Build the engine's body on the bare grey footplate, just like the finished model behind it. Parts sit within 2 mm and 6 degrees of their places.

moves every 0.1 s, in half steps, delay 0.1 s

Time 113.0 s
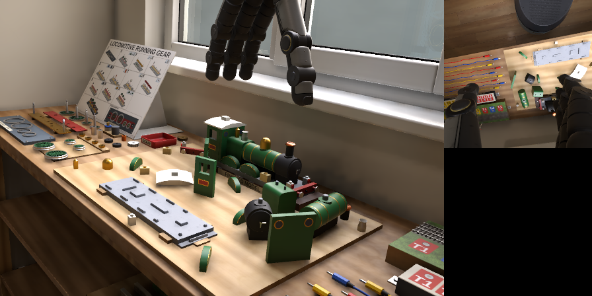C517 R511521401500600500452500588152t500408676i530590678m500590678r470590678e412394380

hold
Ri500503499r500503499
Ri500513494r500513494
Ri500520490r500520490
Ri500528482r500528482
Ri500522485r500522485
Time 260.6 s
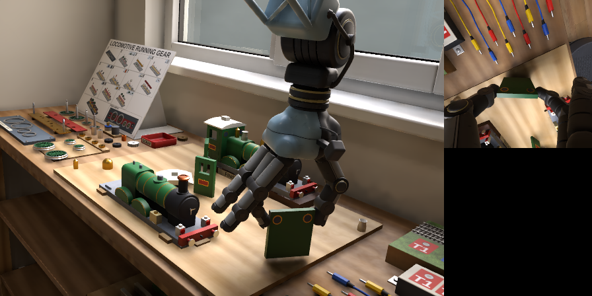C517 R528573408498600501402499482070t500451676i530611668m500545678r470612668e458453331

R438418545500560500500t500507499i500497502m500491499r500497502e460410530
R426418551498570500500t500506499i500499500m500493499r500499501e454402540
R421422557498578500500i500501499r500501499e450400548
R417426559500580500500t500505500i500501499r500502498e446402554
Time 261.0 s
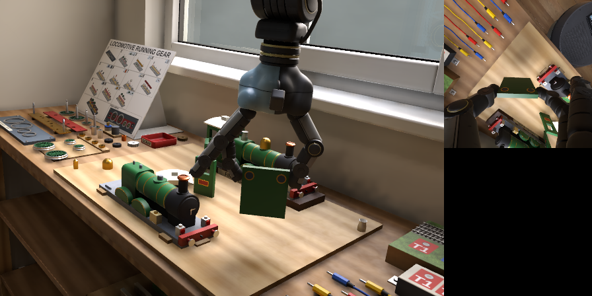C517 R516559416499600501402499521071t500451676i530608670m500546678r470609669e451439336

R417438561500580500500t500505500i500498501e443408560
R415458559500580502500t500506500m500490499
R417478561500582502500i500496502r500504497
R418490559502582502500i500495503
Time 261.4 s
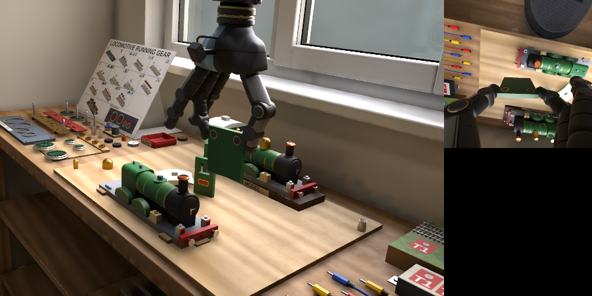C517 R497548430500600501434499575071t500451676i530606671m500546678r470605672e437417352

R417496559502582502500i500495503r500504497
R416498559502582502500i500495503m500491499e457446576
R415498561500582500500e455450580
R413498563500584500500
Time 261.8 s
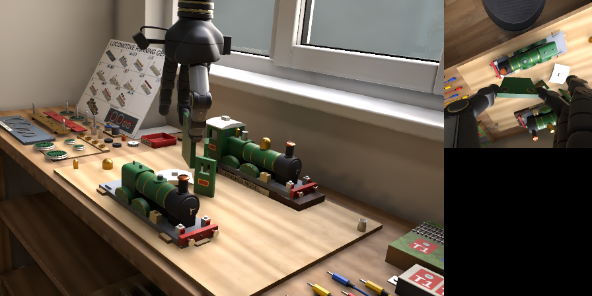C517 R483548440500600502479498598071t500451676i530601674m500546678r470604673e430407364

R413498563502584500500
R415500561502584500500
R420506557502580502500
R424514555502576502500
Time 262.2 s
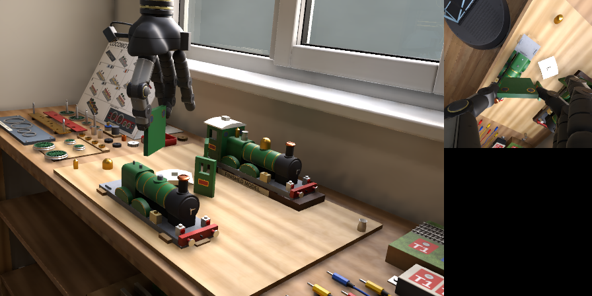C517 R465548453501600502537498593071t500451676i530600674m500546678r470604673e419398381

R436530545502564500500
R450546538502550500500i500501499r500507496e514506546
R468566524502532500500e544522538
R484580512502518500500e560532541
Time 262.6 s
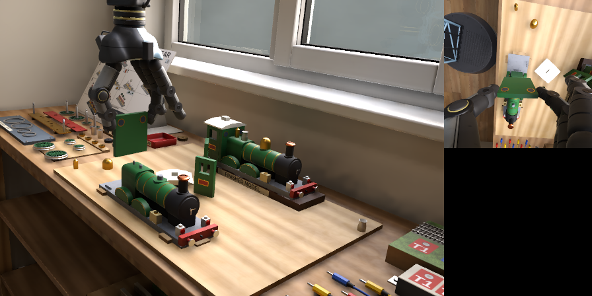C517 R453555462501600503571497570071t500451676i530600674m500546678r470606671e416396394

R492578504i500499500e556534540
R498564502500502500500
R502540500r500499500
R500522500
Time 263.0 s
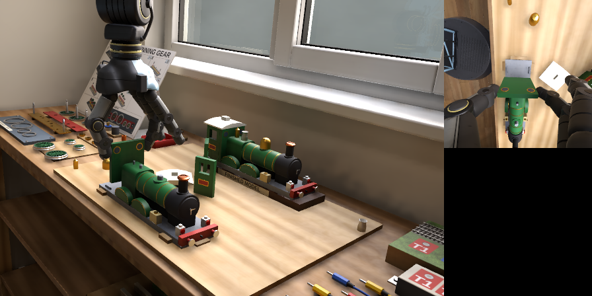C517 R452570463501600502575498566071t500451676i530599674m500546678r470610669e428403403

R500508500r500498501
Rr500495503
hold
hold
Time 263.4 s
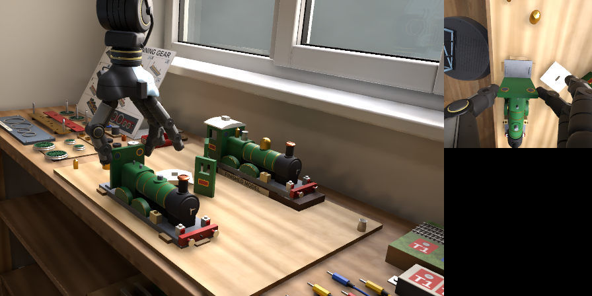C517 R452572463501600503575497566071t500451676i530599674m500546678r470606671e429403404

R502500498
R504500496502500498500r500498501
R504504496
R504506496
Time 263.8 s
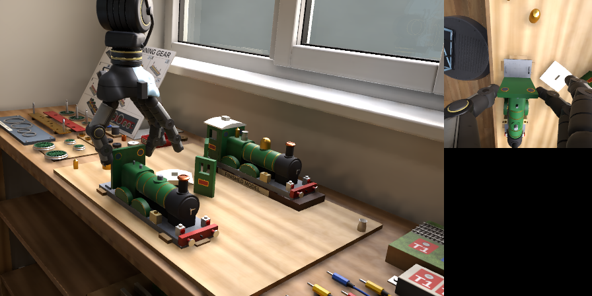C517 R453572462502600504575496566071t500451676i530599674m500546678r470603673e428403404

R502508498500498500500r500498501
R502506498
R500504498
R500504500
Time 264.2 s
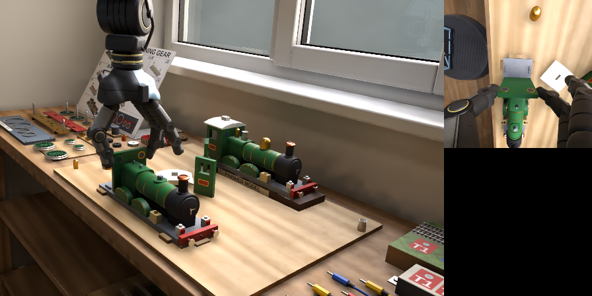C517 R453573462502600504574496567071t500451676i530599674m500546678r470602673e429404404

hold
hold
hold
R500502500t500504500m500493500r500499500
R500504500t500501500m500498500
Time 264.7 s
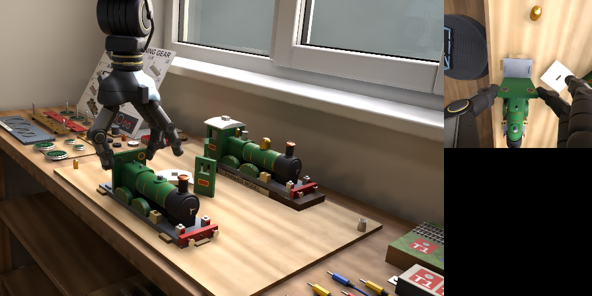C517 R453574462502600503574496567071t500451676i530599674m500546678r470601673e430404405

Rt500499500m500501500r500501500
Rr500501500
Rt500499500m500501500
Rt500499500
Rt500496500m500503500
Rt500493500i500508496m500507500r500507495
Rt500494500i500515491m500506500r500514491
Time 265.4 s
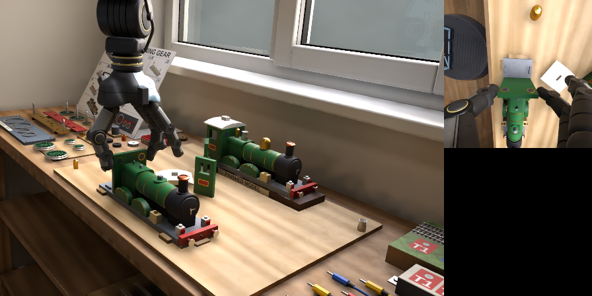C517 R453574462502600504574496567076t500449676i530599674m500548678r470602674e430404405

Rt500497500i500518488r500516489
Rt500499500i500516489r500514490
Ri500511491r500510492
R500498500i500507495r500507494
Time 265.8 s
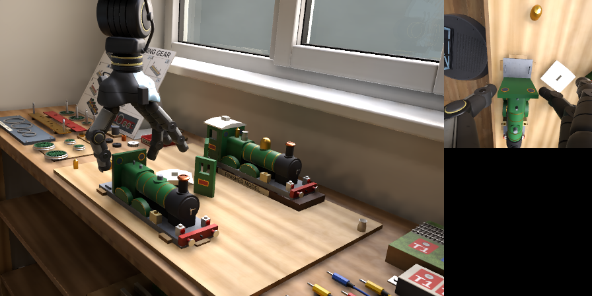C517 R453574462502600504574496567086t500444676i530620661m500554678r470618662e430404405

R500494500
R500488500i500504496r500503498
R500480500i500502498
R502472500
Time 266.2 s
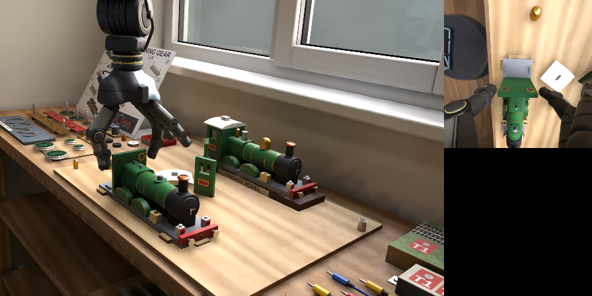C517 R453573462502600504574496567086t500444676i530624658m500554678r470625657e428403404

R506470500500498500500t500503500m500497500
R514470500i500499501m500495500r500499501
R522474502500496500500t500501500i500501500m500499500r500499500
R530480504500494500500t500503500m500497500r500499500
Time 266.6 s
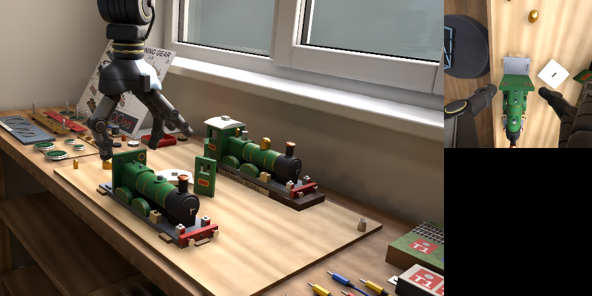C517 R455567462502600504574496567082t500446676i530624657m500551678r470625657e426401400

R536490506500490500500t500505500m500495500r500501499
R546496506500490500500e528516482
R554498506502488498500t500507500m500495500e534520480
R560500507502486498500t500505500m500495500
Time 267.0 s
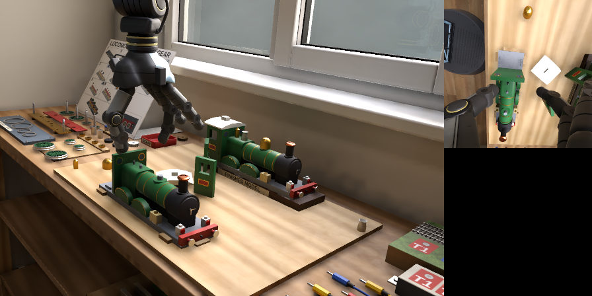C517 R461564463502600504570496572075t500449676i530624657m500547678r470625656e428403398

R564500509502486498500t500507500m500495500
R566500511502486498500m500495500
R566498511502486498500t500507500m500493500
R562500509500486498500m500495500
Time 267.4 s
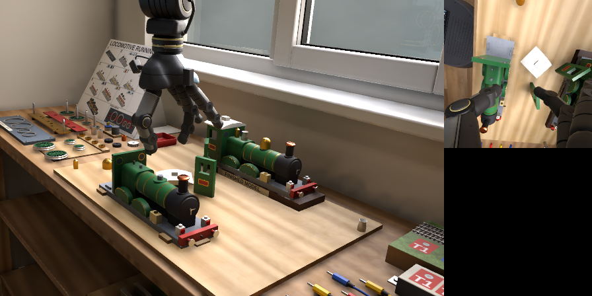C517 R476564465503600506561494579062t500456676i530624657m500541678r470625656e438409393

R558500506500486498500t500507500m500493500
R552502506502488498500
R544504506502490498500t500507500m500492500
R536510506502492498500e524522492
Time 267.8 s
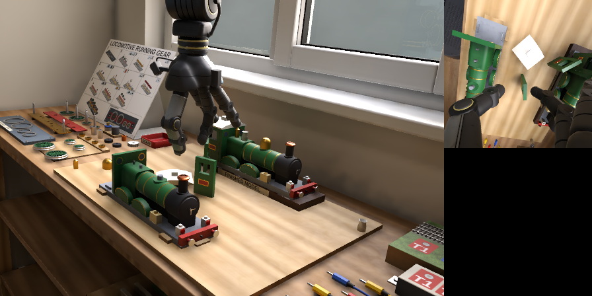C517 R487565466503600506554493584048t500462676i530624657m500534678r470625656e444414391

R526512504500494498500t500508500m500493500e522520494
R518514500m500494500e516516498
R510510500500498498500t500506500m500495500
R504508502t500506500m500495500
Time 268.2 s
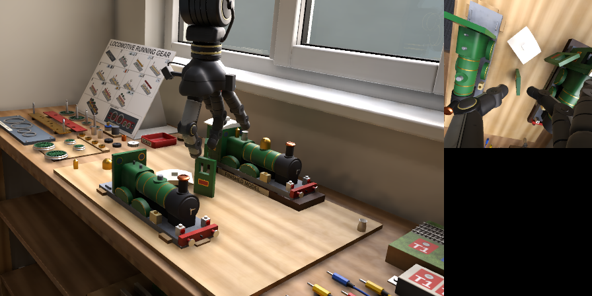C517 R492567467504600507551492586035t500469676i530624657m500527678r470625656e447417391

R502504500t500502499i500500499m500498499
Rt500506498i500499501m500491497r500496503
R500500500t500502500i500501499m500498500r500499500
Rt500504499i500502498m500495499r500499501
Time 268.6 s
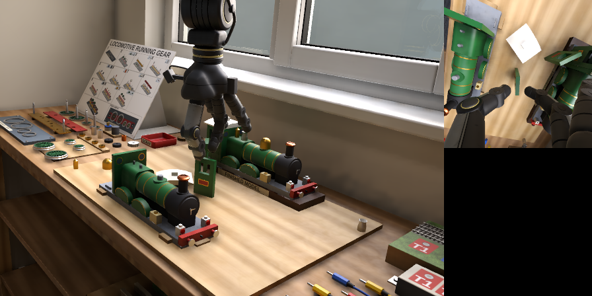C517 R493568467504600507550492586025t500474675i530622660m500522677r470624657e448417391

Rt500507498i500498502m500490497r500495504
Rt500499500i500502498m500501500r500501499
R500506500t500498501i500504496m500505502
R500512500502500502500i500504496
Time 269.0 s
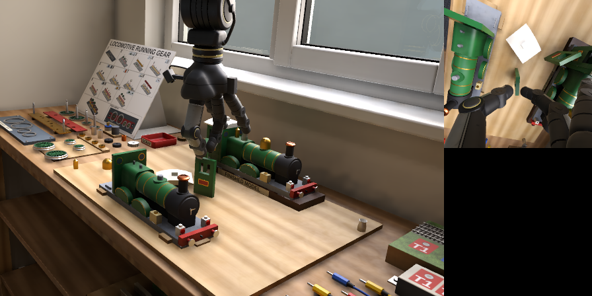C517 R492568467504600507550492586012t500479674i530621661m500514675r470620660e448417391

R500518502
R500520500
R500520500r500501500
R500518500t500501500m500498500
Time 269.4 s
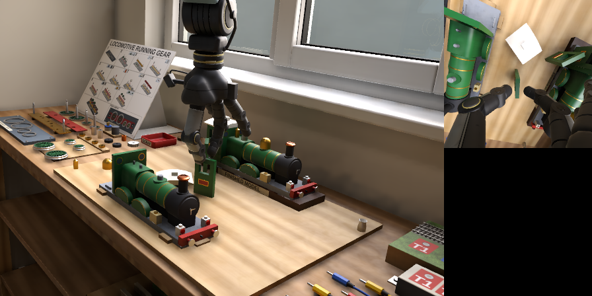C517 R492572467503600508550492586022t500476676i530625657m500522678r470624657e450420392

R500512500t500504500m500495500
R500508500
Rt500504500m500495500
Rt500504500m500495500
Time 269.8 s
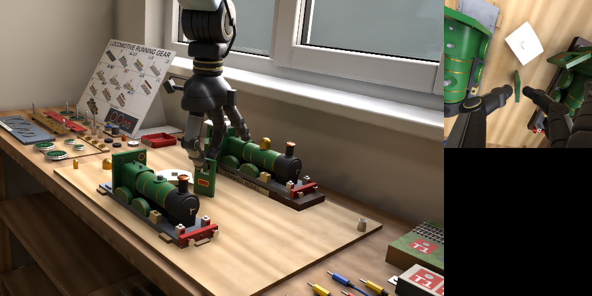C517 R492574468503600508551492586017t500478676i530625657m500518678r470625657e451420392

R500500500t500504500m500495500
Rt500504500m500495500
Rt500504500m500495500
R498498500t500499500m500499499
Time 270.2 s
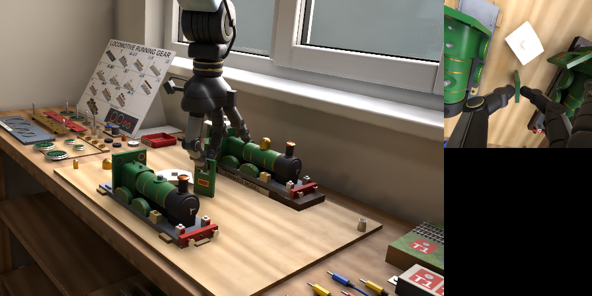C517 R492574467503600508550492586007t500483676i530625657m500513678r470625657e451421392

R494494500t500504498i500498502m500492496r500498501
R488486502500502500500t500509496i500493506m500485492r500495505
R470462506500508500500t500513495i500493506m500480491r500491507
R446440510500514500500i500492506m500482492r500491507
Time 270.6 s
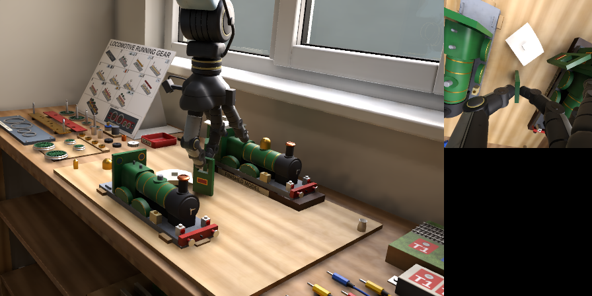C517 R491573467503600508551492586004t500483675i530623659m500511677r470621660e450419392

R414422513498520500500i500492506r500492506
R394418515498524500500i500492506r500492505e400424511
R382416519500526500500i500492505r500492505e390424509
R384422519500526502500i500492505r500492505
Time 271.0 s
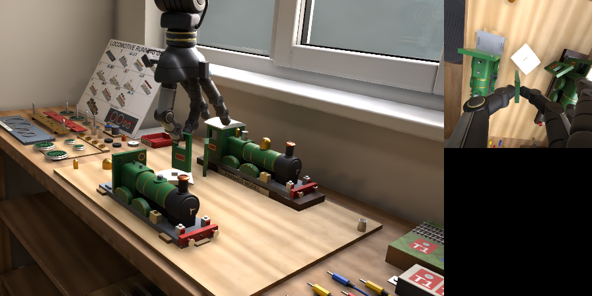C517 R476559470505600507561492579003t500484675i530613666m500511677r470611668e434406395

R400446515500524502500i500492505r500492505
R424478513500518502500i500492505r500493504
R454520508500510502500i500492505
R478550504500506502500
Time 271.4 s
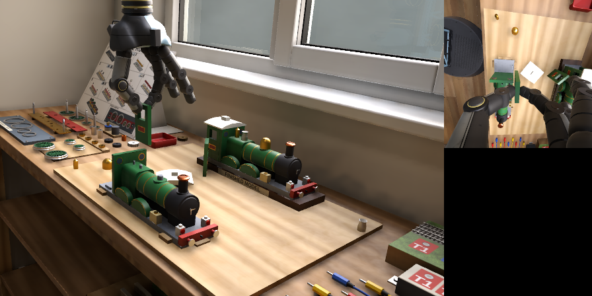C517 R456548473506600506573491568003t500484675i530603672m500511677r470602674e415395397

R492574502i500496502r500497501
R500578502
R500570500
R500554498i500499500r500497501
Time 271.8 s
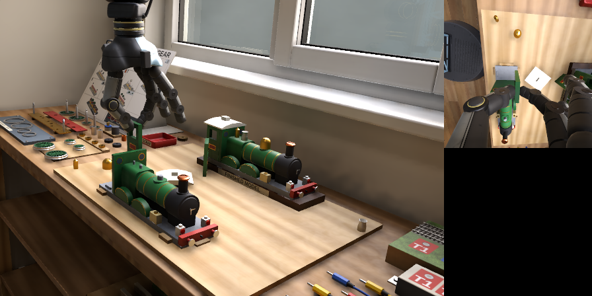C517 R453560474505600506575492566003t500484675i530597676m500511677r470598675e422400404

R500534498
R500516500i500498500
R500506500
hold
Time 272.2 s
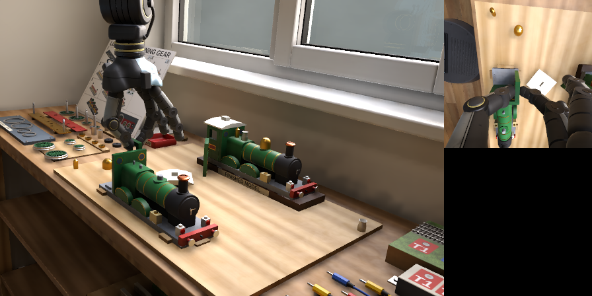C517 R453569474505600506575492566003t500484675i530595676m500511677r470595676e427403409

hold
hold
R502500498498500502500
R504500498496502506500
R508504498496504508500
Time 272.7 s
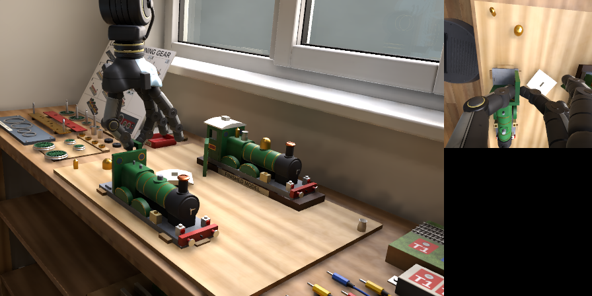C517 R453569474504600505575493566003t500484675i530595676m500511677r470595676e428404409

R508506498496502508500
R504508498e520514494
R502508500e512508498
R500506500e504504502
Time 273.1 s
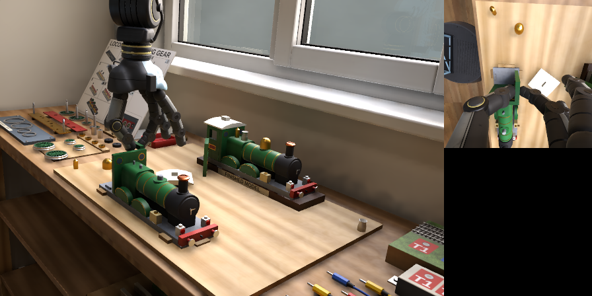C517 R455570473500600503576498565003t500484675i530595676m500511677r470595676e432406408

R500506500e504502504
Re502502504
hold
hold
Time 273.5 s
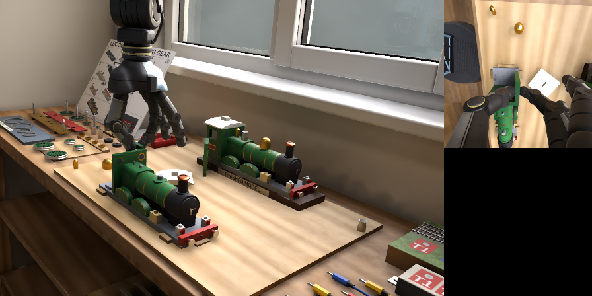C517 R455570473500600503576498565003t500484675i530595676m500511677r470595676e432406408

R500502498
R500498498
R498494500
R498492500
hold
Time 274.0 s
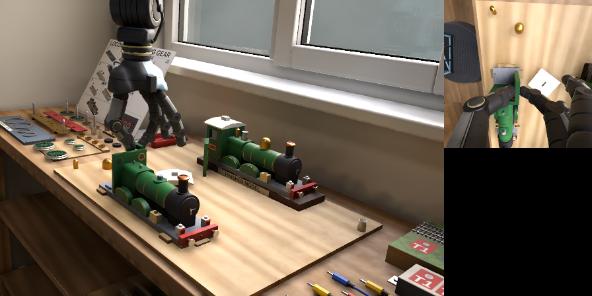C517 R455570473500600503576498565003t500484675i530595676m500511677r470595676e432406407

hold
R500500500500502500500
hold
hold
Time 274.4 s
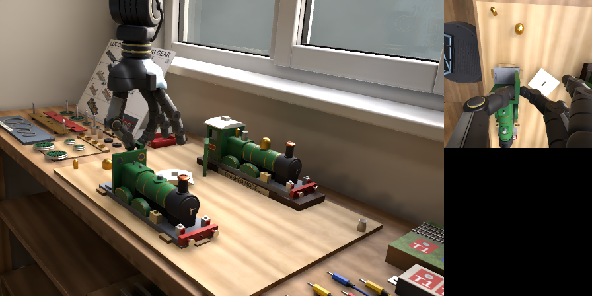C517 R454569473500600503576498565003t500484675i530595676m500511677r470595676e431406407

R498500502504498496500
R496498506506496492500
R494498504
R498498502502498496500
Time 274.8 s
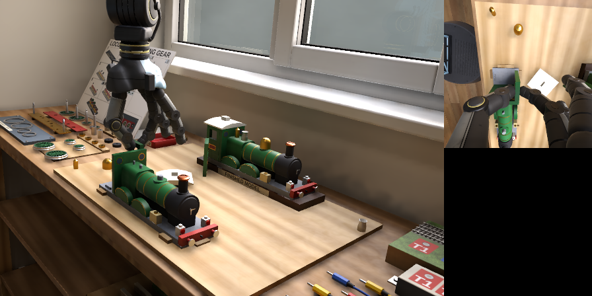C517 R454569474503600505575494566003t500484675i530595676m500511677r470595676e429404408

hold
R500500500
hold
hold
